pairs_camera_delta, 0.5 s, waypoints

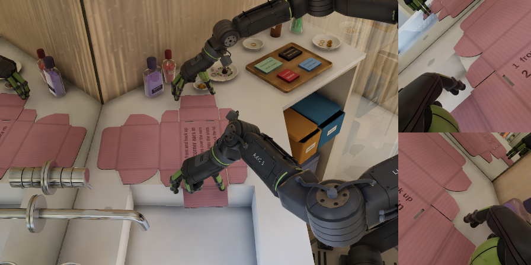R -15 -124 1339, 4 73 69, -99 13 -8, 96, tips 15 -12 123, 24 105 124, 6 106 126, -10 40 66, -21 39 59. L -1 141 1081, 4 73 68, 100 0 -6, 96, tips 15 12 123, 24 -105 124, 6 -106 125, -10 -40 66, -21 -39 60. Base. Camera 1715, 0 -73 -68

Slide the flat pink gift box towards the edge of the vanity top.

R: position x=+1 y=+21 z=+16 rotation rx=+0.0 ry=-0.2 rz=+0.1 thumb thumb_x=+0 thumb_y=+0 thumb_z=+0 index index_x=+0 index_y=+1 index_z=+0 middle middle_x=+0 middle_y=+0 middle_z=+0 ring ring_x=+0 ring_y=+0 ring_z=+0 little little_x=+1 little_y=-1 little_z=-1 | L: position x=+0 y=+9 z=+8 rotation rx=+0.4 ry=+0.0 rz=+0.0 thumb thumb_x=+0 thumb_y=+0 thumb_z=+0 index index_x=-1 index_y=+0 index_z=+0 middle middle_x=+0 middle_y=+0 middle_z=+0 ring ring_x=+0 ring_y=-1 ring_z=+0 little little_x=+0 little_y=+0 little_z=+0 | base forward=+0 left=-1 turn_left=+0.0
